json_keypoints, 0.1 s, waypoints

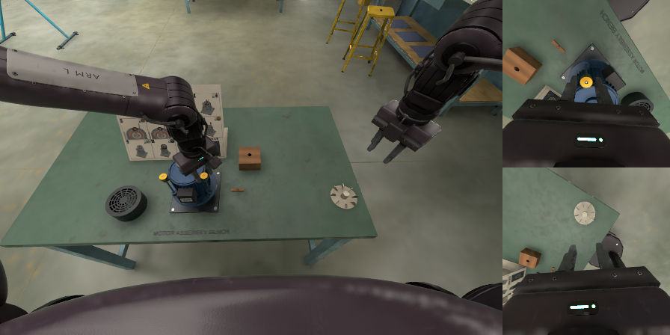R 439 -348 1080, 0 0 -100, -85 -53 0, 38. L 465 134 959, 0 0 -100, -64 77 0, 34. Base. Camera 128 -4 1480, 57 -2 -82, -3 -100 0
{"right": {"points": [439.1, -348.1, 1200.4, 463.4, -333.2, 1080.3, 414.4, -363.4, 1080.5]}, "left": {"points": [464.8, 133.7, 1078.8, 447.9, 154.1, 958.7, 482.3, 113.1, 958.8]}, "base": [0.0, 0.0, 0.000]}

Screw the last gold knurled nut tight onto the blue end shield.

{"right": {"points": [441.1, -347.2, 1200.1, 464.2, -333.3, 1079.7, 415.1, -363.3, 1080.6]}, "left": {"points": [464.2, 134.0, 1079.1, 438.3, 138.5, 959.0, 490.8, 128.0, 959.2]}, "base": [-0.3, 0.4, -0.001]}
